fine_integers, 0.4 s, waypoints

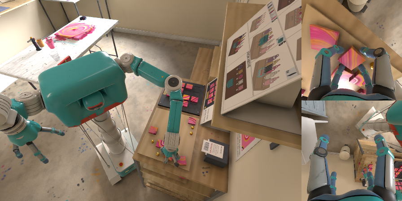R 343 -242 1268, 0 1 -100, 0 100 1, 126, tips 0 -73 123, 72 0 123, 0 72 123, -72 0 123. L 543 220 879, 0 1 -100, 45 -89 -1, 55, tips 0 34 123, 34 0 123, 0 -34 123, -34 0 123. Base. Camera 775 -26 1781, -55 33 -76, 56 83 -4
34279,-24192,126772,-11,-31366,-145,12610,0,-7255,12322,7238,0,12328,0,7238,12328,-7238,0,12328,54329,22013,87906,-30516,-7216,42,5542,0,3439,12276,3411,0,12276,0,-3443,12292,-3424,0,12294,0,0,0

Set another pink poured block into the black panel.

34272,-24199,126773,-11,-31366,-147,12610,0,-7253,12323,7235,0,12329,0,7235,12329,-7235,0,12329,54317,21994,87905,-30515,-7207,40,3275,0,2755,12274,2773,0,12275,0,-2672,12298,-2646,0,12300,0,7,0
